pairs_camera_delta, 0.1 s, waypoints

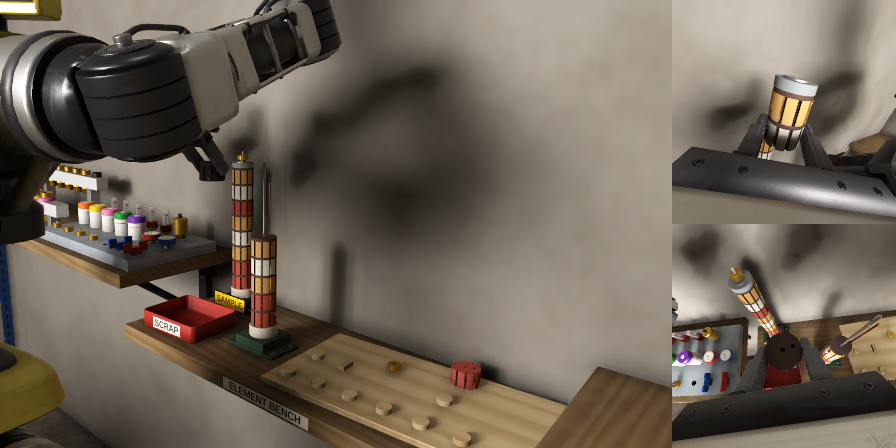R -228 -106 1001, 34 62 71, 84 14 -52, 45. L -292 -202 1084, 94 -4 33, 33 21 -92, 44. Base. Camera 442, 3 -98 -21

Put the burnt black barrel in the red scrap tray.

R: position x=-23 y=+95 z=+31 rotation rx=+0.1 ry=-5.2 rz=-1.2 grip=-10 | L: position x=+0 y=-1 z=-1 rotation rx=+0.1 ry=+0.0 rz=-0.1 grip=-10 | base forward=+0 left=+0 turn_left=+0.0
